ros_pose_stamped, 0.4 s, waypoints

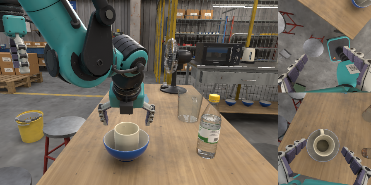R 629 -49 129, 34 42 -84, 77 -64 -1, 116. L 419 239 272, 0 0 -100, 0 -100 0, 116. Camera 326 -430 374, 65 70 -29, 74 -67 2
right_pose: {position: {x: 0.6286, y: -0.0492, z: 0.1285}, orientation: {x: -0.870, y: -0.405, z: -0.251, w: 0.125}}
right_gripper: {position: 0.1156}
left_pose: {position: {x: 0.4187, y: 0.2387, z: 0.2720}, orientation: {x: 1.000, y: 0.000, z: -0.001, w: 0.000}}
left_gripper: {position: 0.1160}

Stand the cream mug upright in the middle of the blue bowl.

right_pose: {position: {x: 0.6192, y: -0.0601, z: 0.1849}, orientation: {x: -0.870, y: -0.405, z: -0.253, w: 0.125}}
left_pose: {position: {x: 0.4185, y: 0.2387, z: 0.2721}, orientation: {x: 1.000, y: 0.000, z: 0.000, w: 0.000}}
